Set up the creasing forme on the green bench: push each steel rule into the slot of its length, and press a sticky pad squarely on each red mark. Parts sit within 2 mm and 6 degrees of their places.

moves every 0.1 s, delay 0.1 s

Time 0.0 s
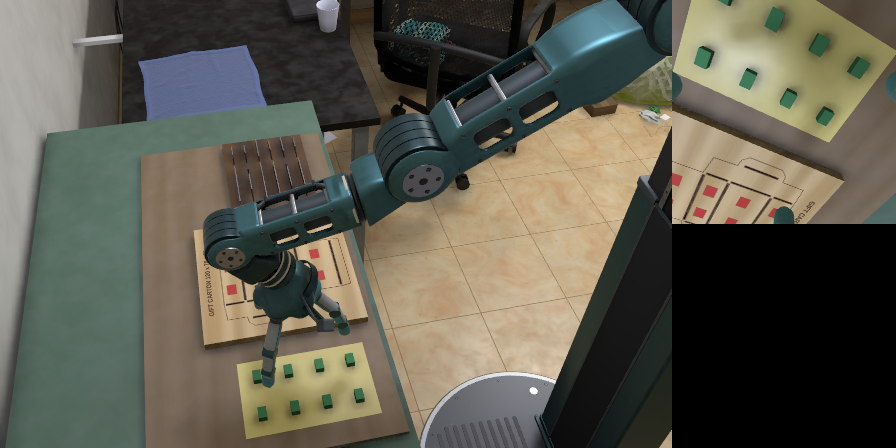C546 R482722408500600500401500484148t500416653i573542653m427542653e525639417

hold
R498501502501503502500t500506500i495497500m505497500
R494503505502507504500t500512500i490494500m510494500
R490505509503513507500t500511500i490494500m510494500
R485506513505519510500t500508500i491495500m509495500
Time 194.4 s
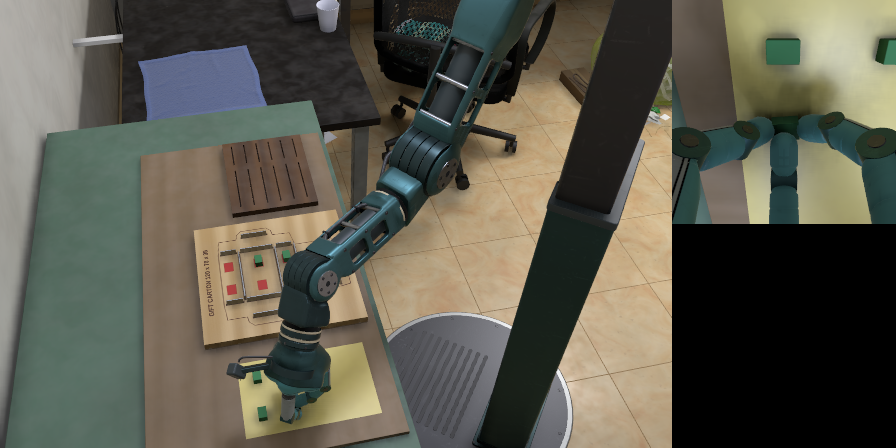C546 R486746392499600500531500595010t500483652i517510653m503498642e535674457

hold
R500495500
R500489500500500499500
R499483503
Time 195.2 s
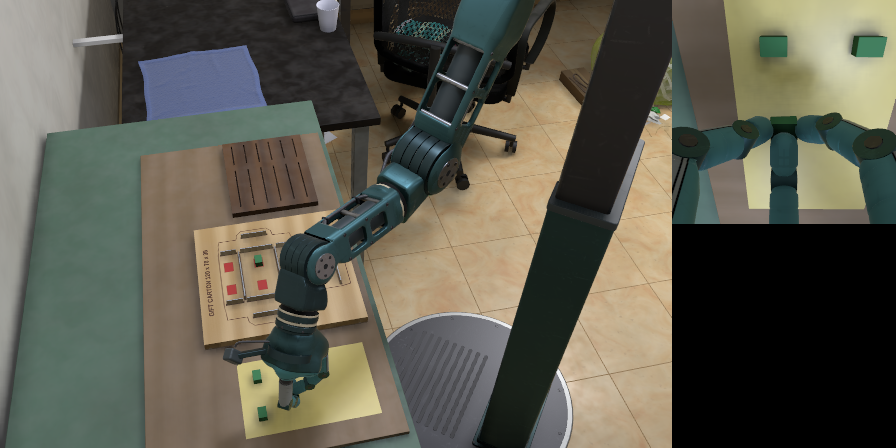C546 R485738395500600500531500595010t500482652i516509653m503498642e536676460

R486496546
R484496550
R484497551
R484498551
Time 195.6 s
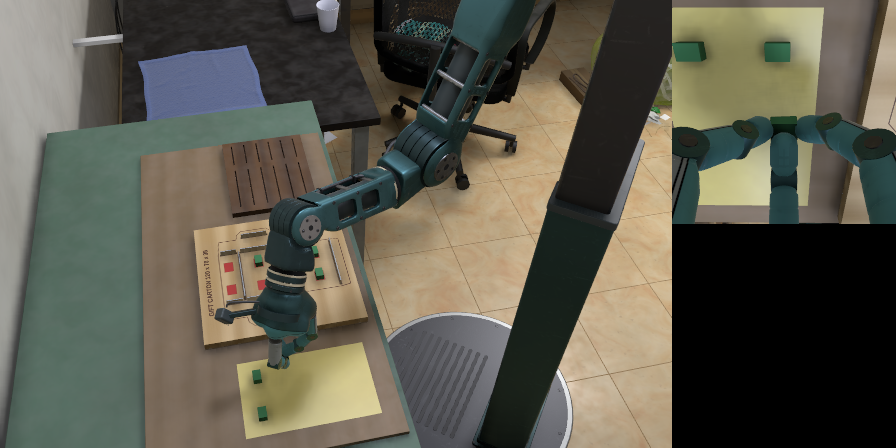C546 R480736413500600499531501595010t500482652i516509653m503498642e538680470

R485500551
R485501550
R485501550
R486502547
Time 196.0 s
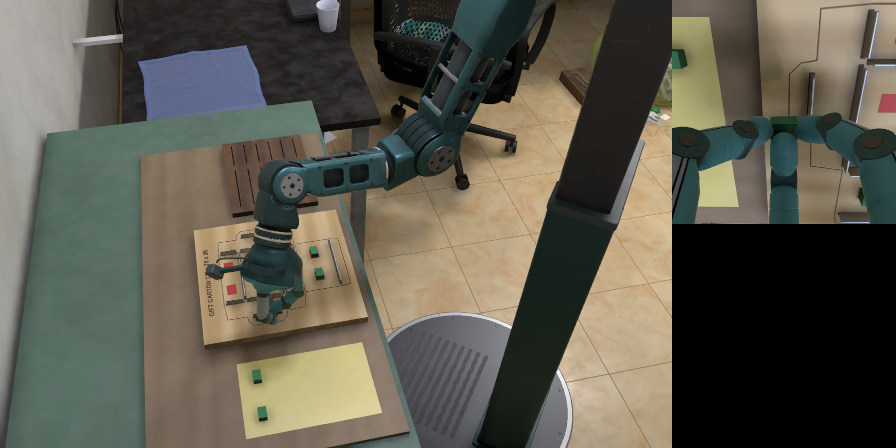C546 R473736434500600499531501595010t500482652i516509653m503498642e539682479

R487503541
R490503531
R493503521
R497506510
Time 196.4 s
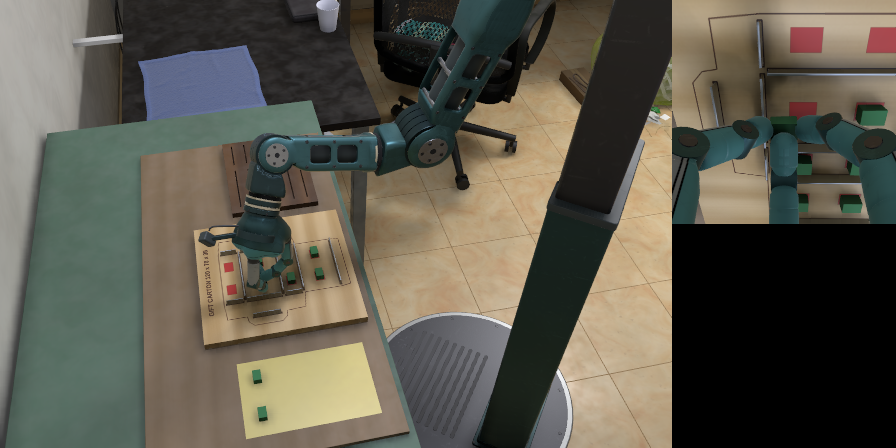C546 R468737452500600499531501595010t500482652i516509653m503498642e538683485

R499509503
R500507500
hold
hold
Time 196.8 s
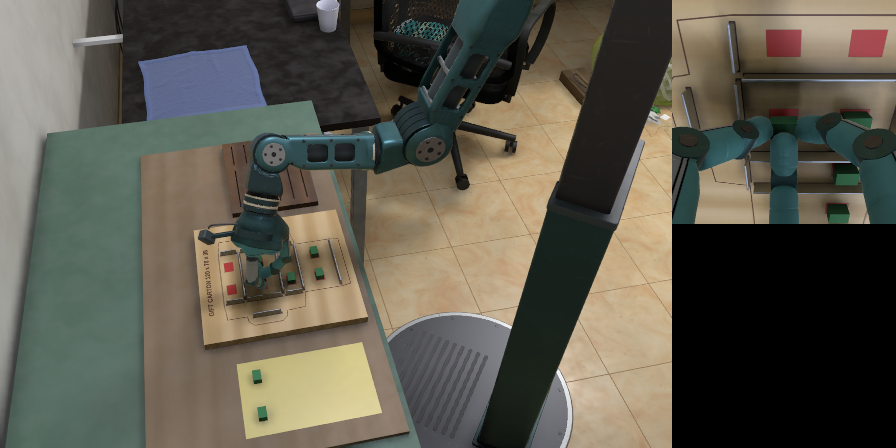C546 R468740454500600500531500595010t500482652i516509653m503498642e537683485

hold
R500502500
R500504500
R500505500
R500504500
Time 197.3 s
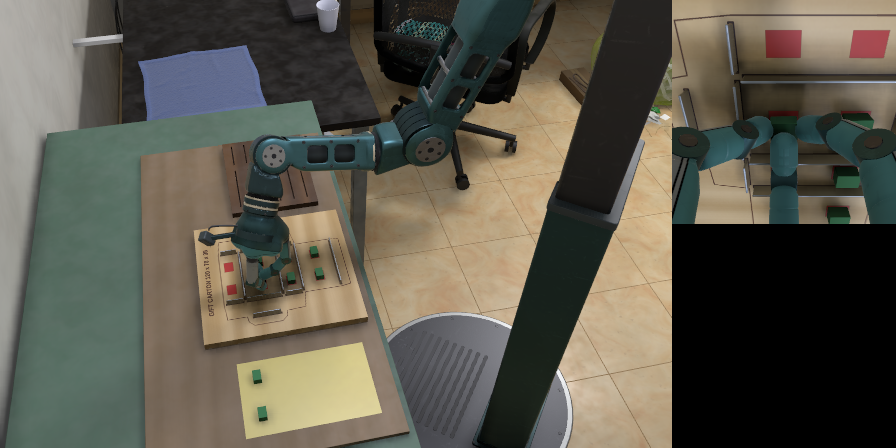C546 R468741454500600500531500595010t500482652i516509653m503498642e537683485

R500504500
R500504500
hold
R500503500500501500500
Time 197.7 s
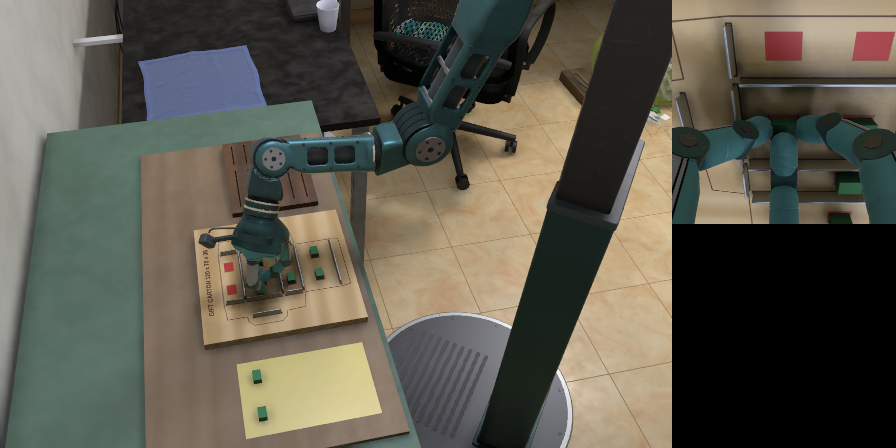C546 R467742454500600500531500595010t500482652i516509653m503498642e537683485

hold
hold
Rt500490500i506504500
Rt500489499i507504500
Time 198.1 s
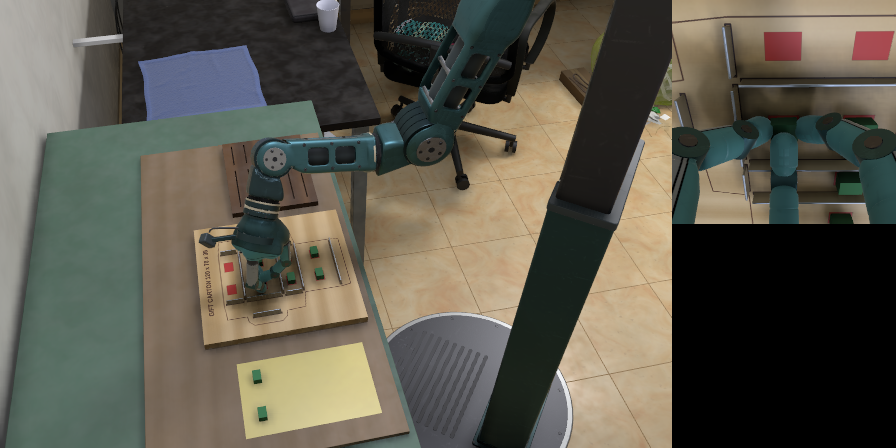C546 R467742454500600499532501595010t500482652i516509653m503498642e537683485

Rt500490498i507504499
Rt500496500i506504500m500500501
R500501500t500501502i503502501m500500502
Rt500504503i499499501
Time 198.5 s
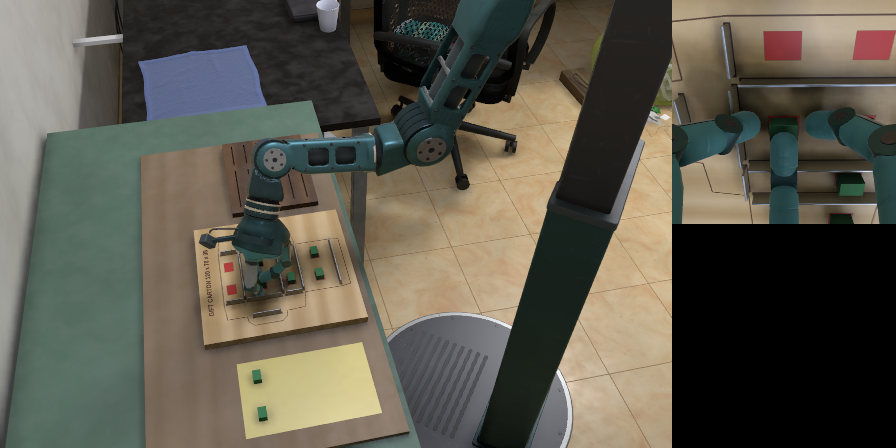C546 R468742454500600500532500595023t500472651i524514652m504498642e537683485

Rt500506502m500500502
Rt500502500i495497500m499500502
Rt500499499i497498500
Ri499499500m498501502
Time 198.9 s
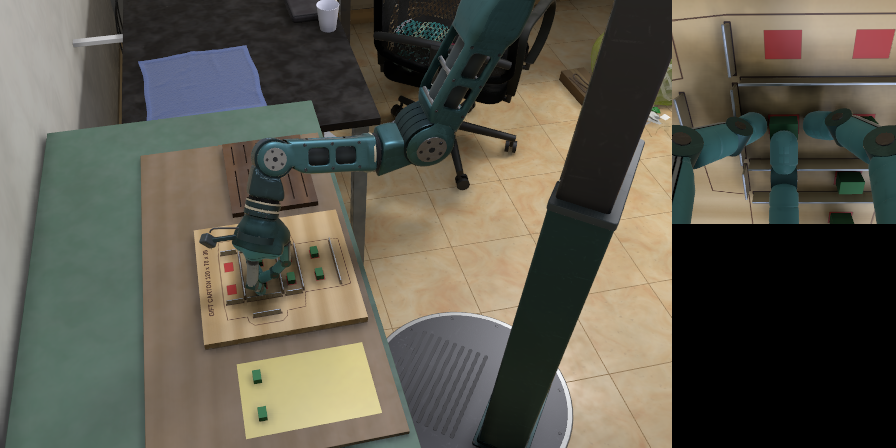C546 R468742454500600500532501595019t500476653i521512653m504497643e538683485

Rm497502502
Rm496502502
R500501500m496502502
R500496500m496502502
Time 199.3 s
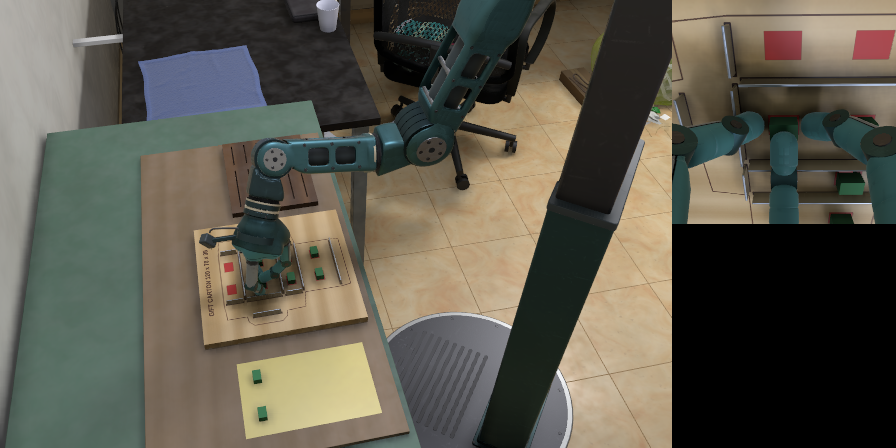C546 R467742454500600500532501595018t500475652i520512653m503498642e538683485

R500491500
R500487497m499501500
R500486493i501501500m502499499
R501490483
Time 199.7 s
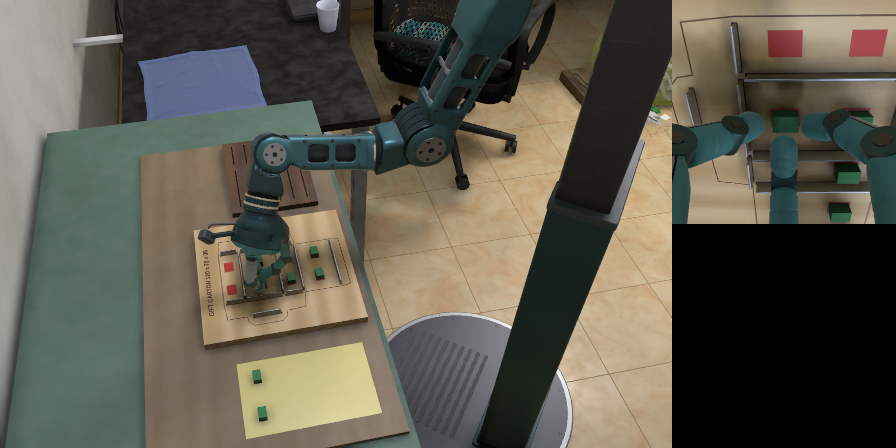C546 R468738453500600500532500595016t500475652i520512653m501500644e538683485

R501496472500499500500i502501499m503499499
R502500459
R502501448
R502502443500500500500
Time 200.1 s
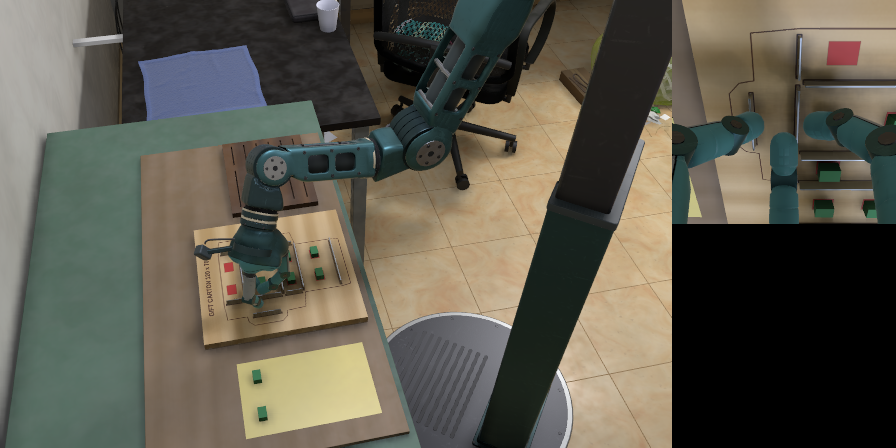C546 R468737440500600500531500595020t500475652i522513652m503498643e536682481

R502504443
R503506444
R503508446
R502507459
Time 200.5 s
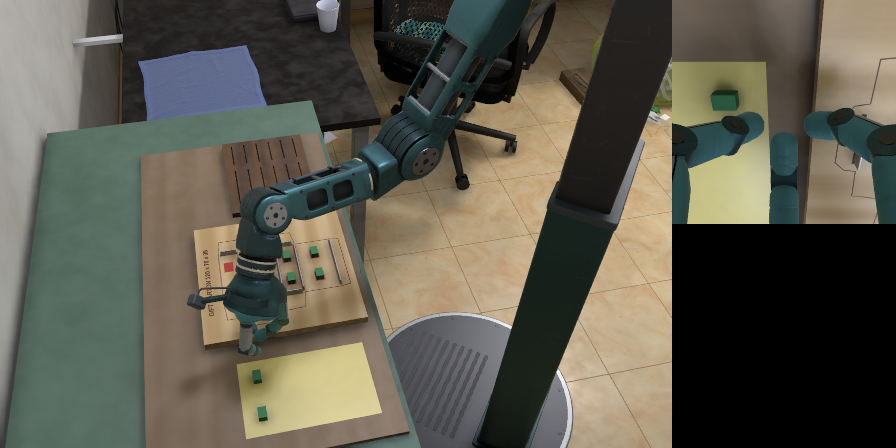C546 R469739416500600501531499595020t500475652i522513652m503498643e530677470

R501506474
R500509489
R500512497
R500512501
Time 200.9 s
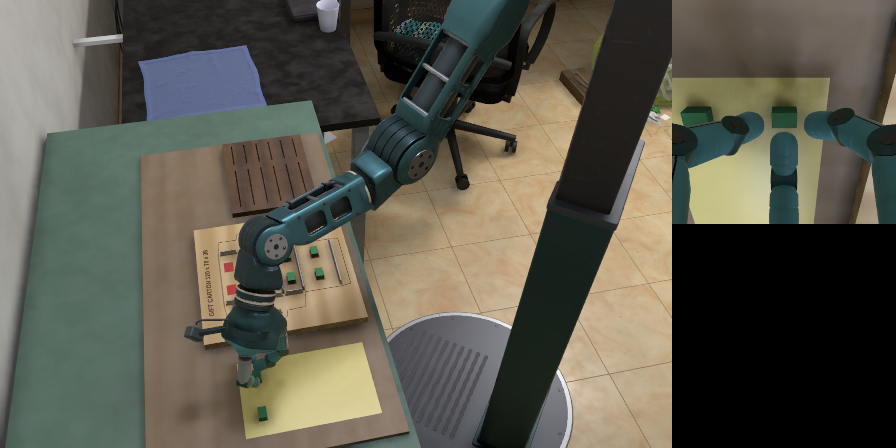C546 R469742407500600500531499595020t500475652i522513652m503498643e526672462

R500509501
hold
hold
hold
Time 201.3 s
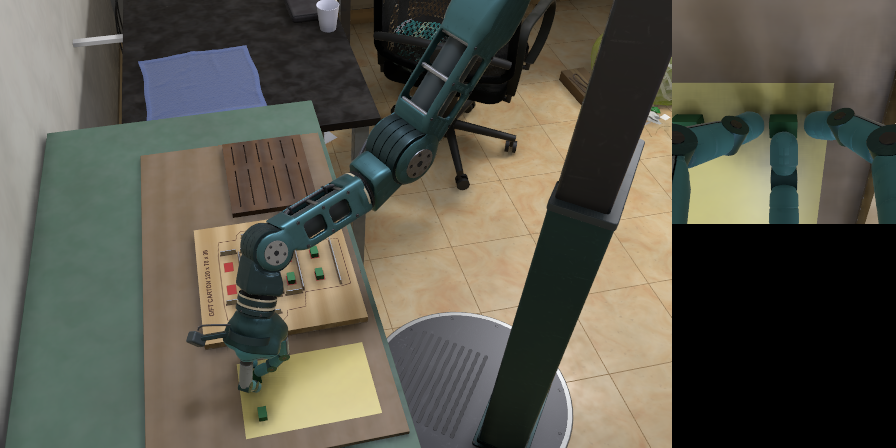C546 R469746407500600500531500595020t500475652i522513652m503498643e526672462

R500500500t500507500i493496500
hold
Rt500506500
Rt500504500
Rt500505500i497498500
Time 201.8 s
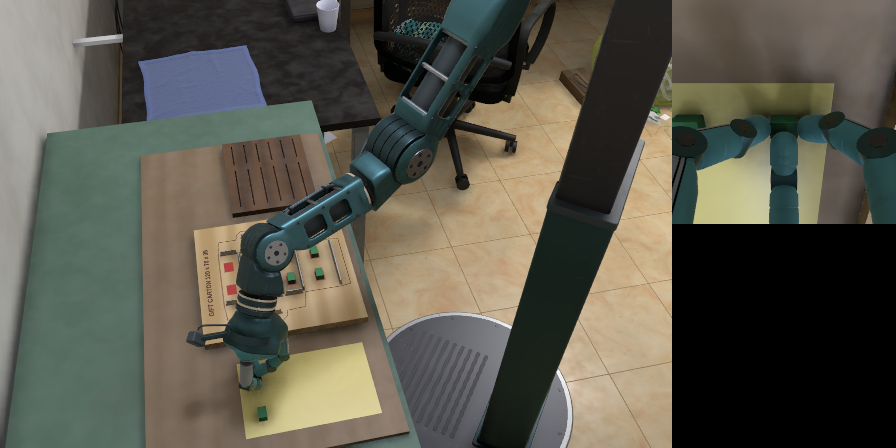C546 R469746407500600500531500595013t500480653i517510653m503498643e526672462

Rt500506499i495497499
Rt500507498i494496499
Rt500507496i492496497
Rt500506495i491495496
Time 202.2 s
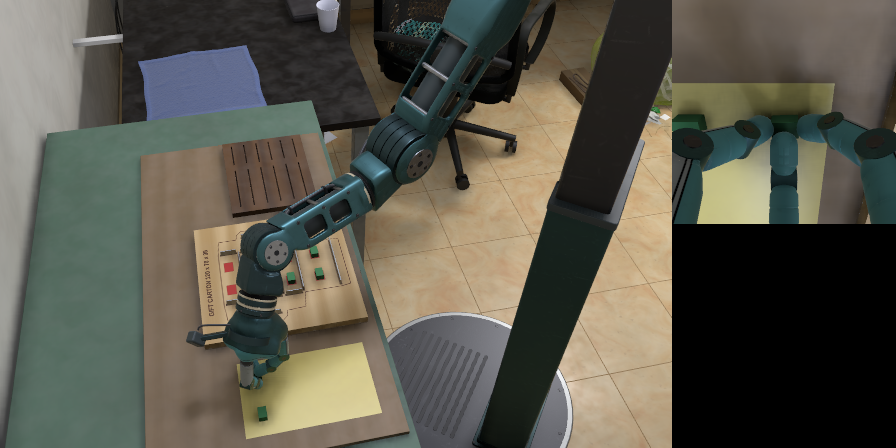C546 R469745407500600500531500595011t500482654i517510654m503498643e526672462

Rt500506495i491495495
hold
hold
R500495500
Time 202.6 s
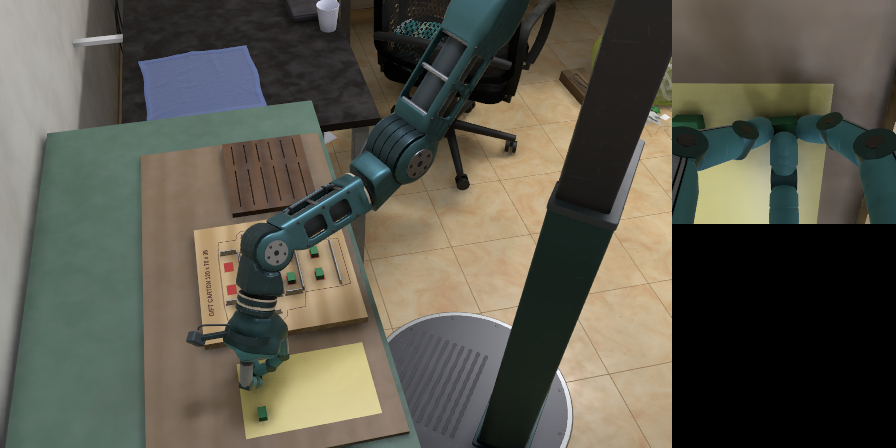C546 R469746407500600500531500595011t500482651i516509653m503498643e526672462

R500489500
R499483503
R498481507
R495485515
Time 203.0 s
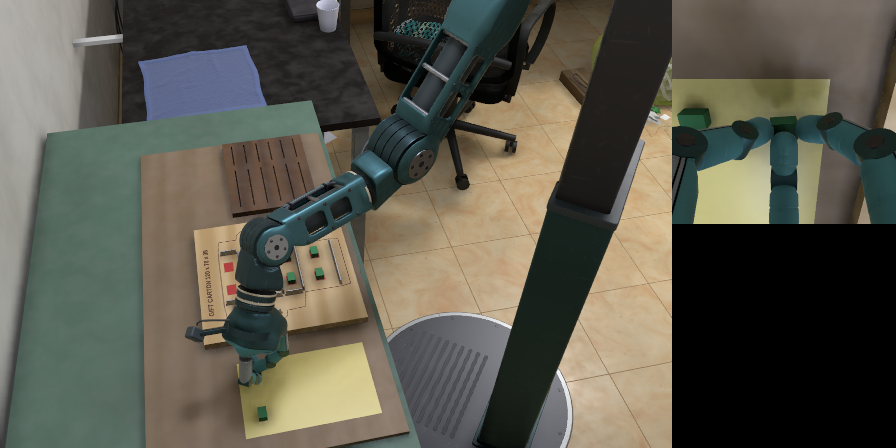C546 R469742407500600500531500595011t500482651i516509653m503498643e527673463

R492492523
R489496535
R486496544
R484496547
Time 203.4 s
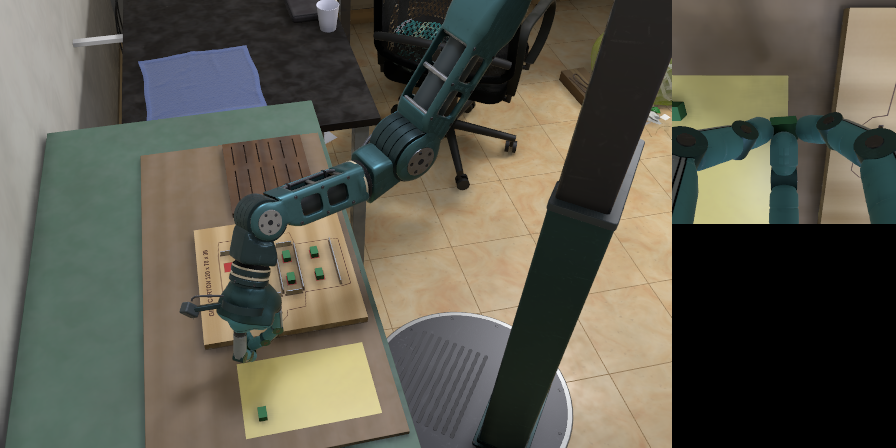C546 R466737416500600500531500595011t500482651i516509653m503498643e527675468

R485497548
R485498548
R485499547
R484501547
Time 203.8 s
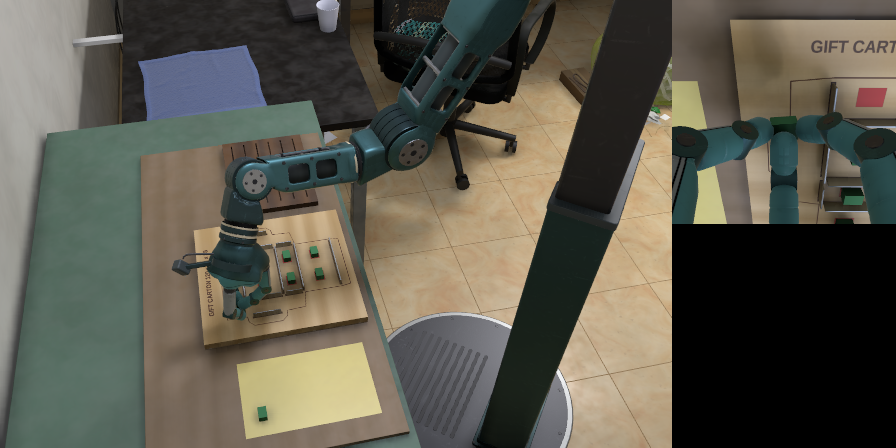C546 R460736436500600499531501595011t500482651i516509653m503498643e527677477

R484501547
R485502544
R487502539
R491502530
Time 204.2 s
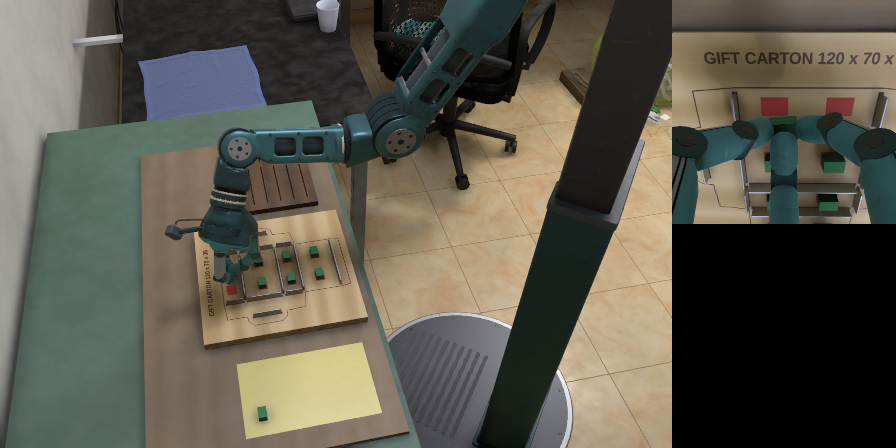C546 R454736456500600499531501595010t500482651i516509653m503498643e524677484

R493503520
R497506509
R499509503
R500507500
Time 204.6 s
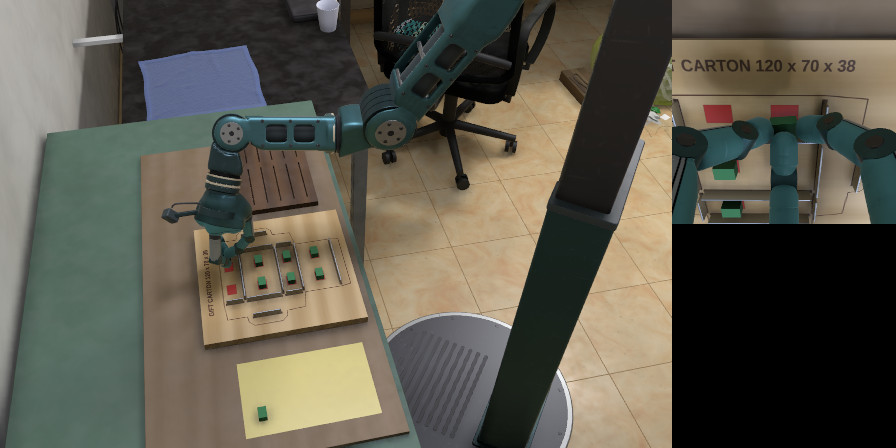C546 R451738465500600500531500595010t500482651i516509653m503498643e522676488

R500503500
hold
hold
R500502500
R500505499500502500500
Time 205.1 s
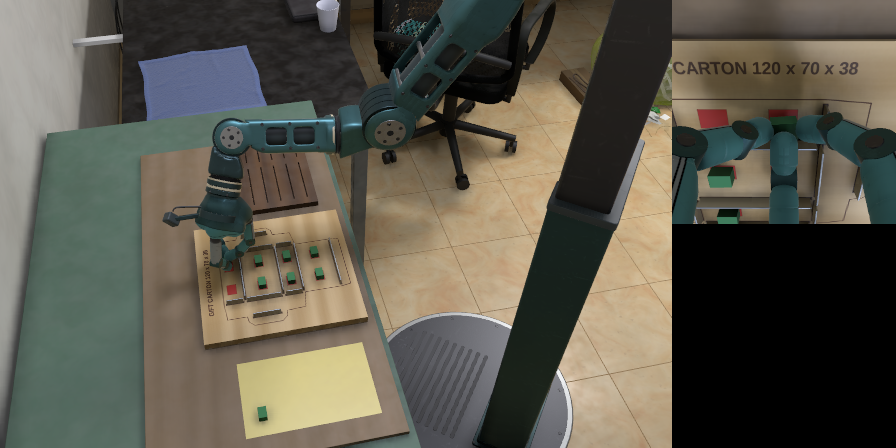C546 R451740465500600500531500595010t500482651i516509653m503498643e522675488

R500505499
R501504500
R500504501
R500504500
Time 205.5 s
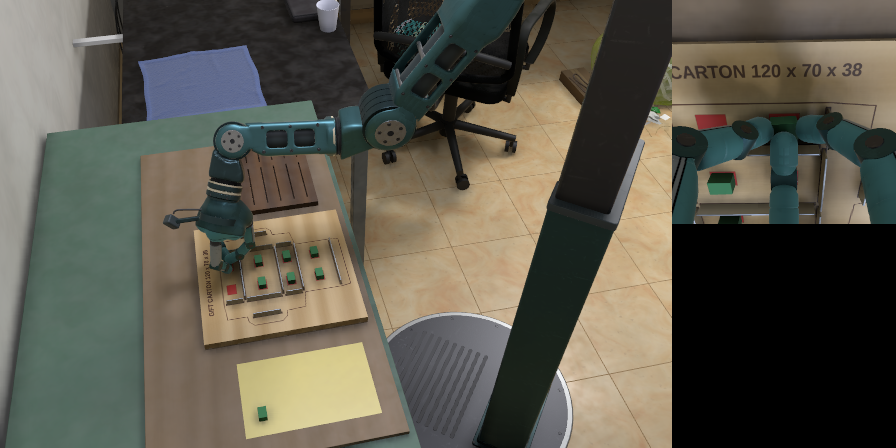C546 R451741465500600500533500595010t500482651i516509653m503498643e522676488

R500503500
Rt500500502i499500500
Rt500500503
Rt500501503i498499499
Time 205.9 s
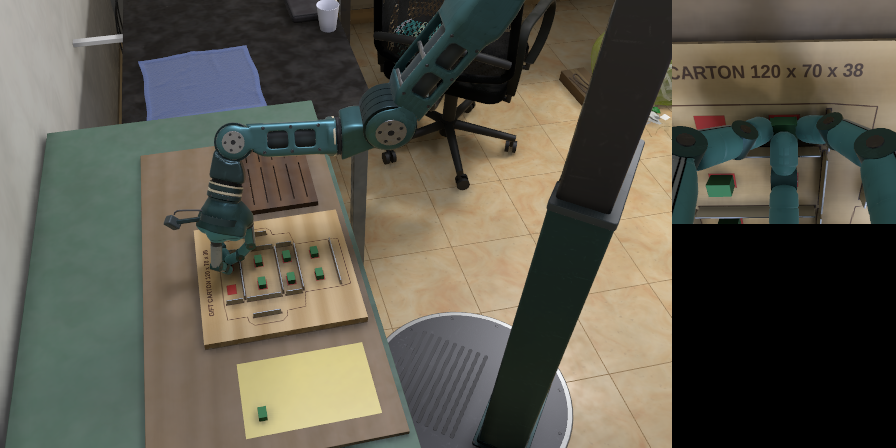C546 R451742465500600500533500595011t500482652i516509653m504498642e521675488

Rt500491502i505503500
Rt500489499i507504499
Rt500491498
Rt500491497i504502500
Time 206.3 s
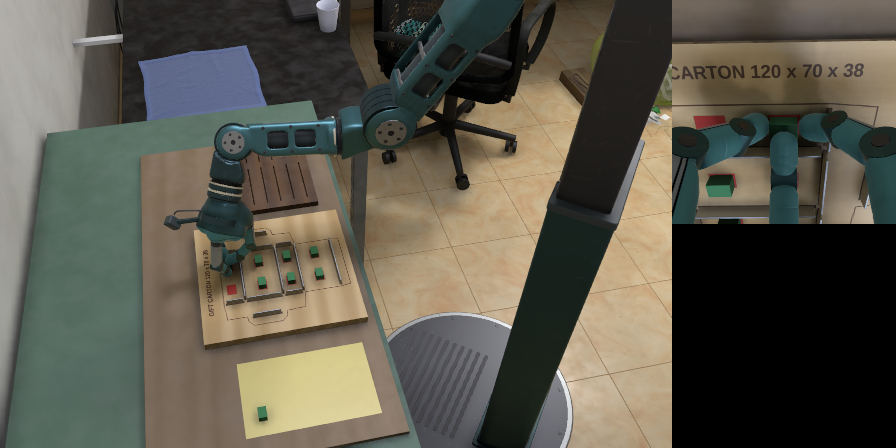C546 R451742465500600500533500595017t500477654i520511652m504498642e522675488

Rt500496498i503502502
Rt500501500i503502503
Rt500504501i502501503m499501501
Rt500504501
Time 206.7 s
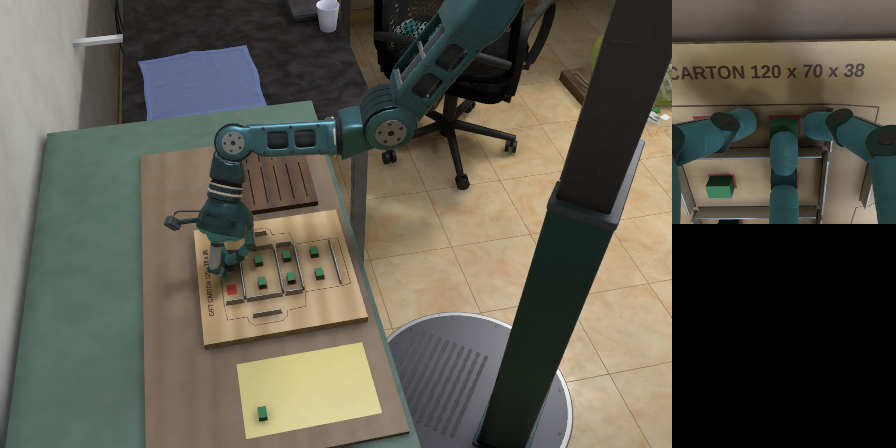C546 R451742465500600500533500595023t500469651i521512652m504498642e522675488

Rm498501502
Rm499501501
Ri503502501
Ri504502500
Ri505503500
R500501501
R500496501i505503500
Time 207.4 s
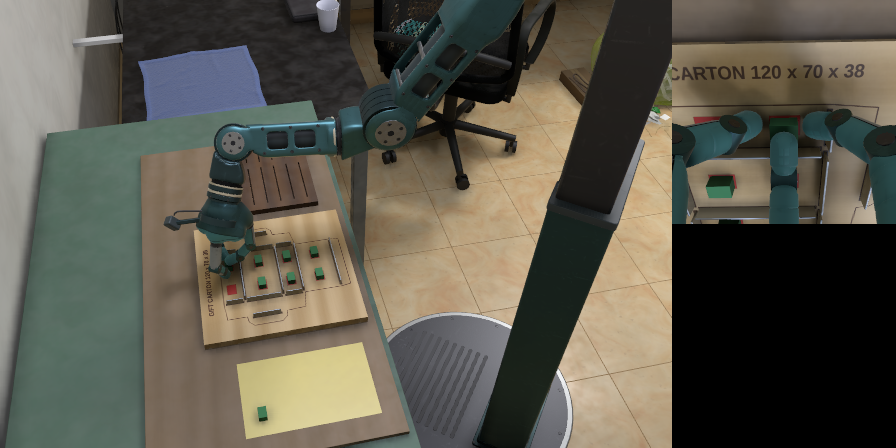C546 R451742465500600500532500595021t500473652i521512652m504498642e522675488

R500491500
R501487498i503502501
R502487493i498499500m501500499
R505491484t500501500i497498500
